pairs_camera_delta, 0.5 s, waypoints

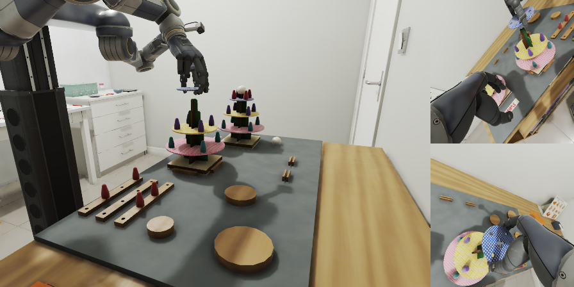R -64 -161 748, 0 96 30, 59 24 -77, 88, tips 14 -3 124, 24 99 125, 6 100 125, -10 42 57, -22 42 51. L -94 -204 1009, 0 95 30, -74 -20 64, 52, tips 15 -13 125, 23 -80 126, 6 -81 126, -10 -40 66, -21 -39 60. Base. Camera 326, 0 -95 -30

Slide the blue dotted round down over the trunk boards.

R: position x=+2 y=+9 z=+19 rotation rx=+0.5 ry=+1.5 rz=+0.2 grip=-14 thumb thumb_x=+1 thumb_y=+16 thumb_z=+2 index index_x=-1 index_y=-9 index_z=+2 middle middle_x=+0 middle_y=-7 middle_z=+1 ring ring_x=+0 ring_y=+0 ring_z=+0 little little_x=+1 little_y=-1 little_z=+1 | L: position x=+0 y=+0 z=-1 grip=+1 thumb thumb_x=+0 thumb_y=+0 thumb_z=+0 index index_x=+0 index_y=+0 index_z=+0 middle middle_x=+0 middle_y=+0 middle_z=+0 ring ring_x=+0 ring_y=+0 ring_z=+0 little little_x=+0 little_y=+0 little_z=+0 | base forward=+0 left=+0 turn_left=+0.0
